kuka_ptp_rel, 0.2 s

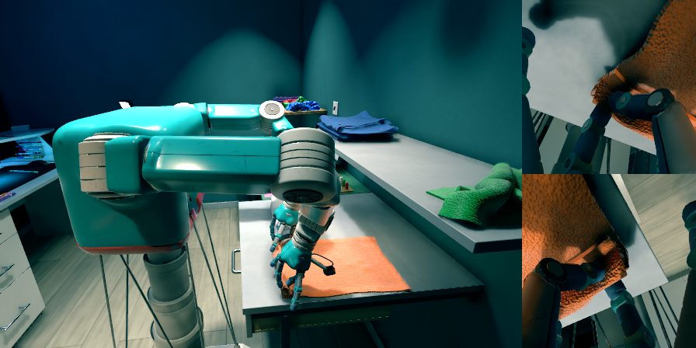R joints 91 34 -115 95 119 -56 -135, 346 -140 781, -40 0 -92, -89 -26 38, 2, tips 0 -14 121, 75 0 122, 0 2 124, -76 0 122. L joints 92 24 -113 87 -57 59 46, 352 80 781, -40 1 -92, 88 -28 -38, 0, tips 0 9 121, 75 0 122, 0 -4 124, -76 0 122. Torso joints 431. Base. Camera 276 -725 1298, 4 94 -33, 100 -5 -3

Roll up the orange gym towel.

R: PTP_REL {A1 -2.71, A2 -1.97, A3 1.86, A4 -8.19, A5 6.07, A6 -7.10, A7 -6.99}
R: GRIP(0.0)
L: PTP_REL {A1 -3.42, A2 -1.94, A3 2.16, A4 -8.85, A5 4.89, A6 7.51, A7 -6.78}
